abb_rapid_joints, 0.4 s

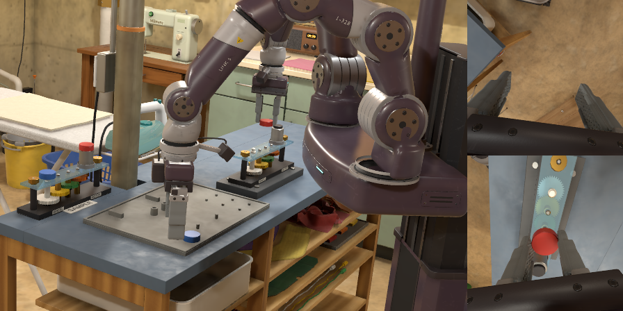R joints 78 22 30 92 0 37 28, 144 -571 189, 0 1 -100, 96 -28 0, 37. L joints 1 16 42 86 0 36 -1, 444 193 180, 0 0 -100, 0 100 0, 94. Torso joints 821. Base. Camera 551 1513 712, -15 -95 -29, -99 13 8
T_ROB_R: MoveAbsJ [77.9,22.0,30.1,91.9,0.4,36.6,28.3], vmax, fine, tool0;
T_ROB_R: g_MoveTo 36.7;
T_ROB_L: MoveAbsJ [0.8,16.1,41.8,86.2,0.1,36.0,-0.9], vmax, fine, tool0;
T_ROB_L: g_MoveTo 94.0;
Set_torso [821.4];
Set_base [0.0,0.0,0.0];

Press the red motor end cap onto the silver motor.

T_ROB_R: MoveAbsJ [83.9,28.3,25.4,82.7,-0.2,43.6,39.2], vmax, fine, tool0;
T_ROB_R: g_MoveTo 26.9;
T_ROB_L: MoveAbsJ [0.8,16.0,41.8,86.2,0.0,36.0,-0.8], vmax, fine, tool0;
Set_base [-0.1,0.2,0.0];
